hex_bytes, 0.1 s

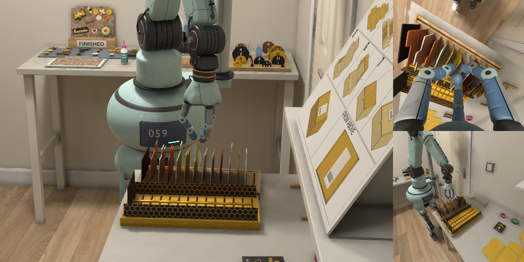R 14 561 1566, -5 100 0, 99 5 -10, 14, tips 0 -15 147, 13 7 146, -13 7 147. Base. Camera 689, 0 33 94, 100 -1 0

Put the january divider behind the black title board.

8057FF8278027FF80EE72800800800800800800800800800800800800
